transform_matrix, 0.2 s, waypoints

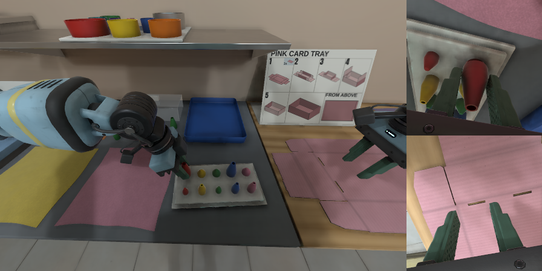R 412 -367 112, 1 1 -100, 100 1 1, 38. L 429 62 46, 3 -35 -94, 100 9 0, 31. Base. Head 2 44. Camera 215 2 393, 72 2 -70, 3 -100 0
right matrix: -0.012 1.000 0.008 0.412 1.000 0.012 0.007 -0.367 0.007 0.009 -1.000 0.112; gripper: 0.038
left matrix: -0.082 0.996 0.034 0.429 0.933 0.088 -0.349 0.062 -0.351 0.003 -0.937 0.046; gripper: 0.031
base: 0.000 0.000 0.000
head: 0.029 0.770

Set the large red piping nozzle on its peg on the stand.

right matrix: -0.012 1.000 0.011 0.412 1.000 0.012 0.007 -0.367 0.006 0.011 -1.000 0.112
left matrix: -0.082 0.996 0.036 0.430 0.934 0.090 -0.346 0.063 -0.348 0.005 -0.937 0.041; gripper: 0.027
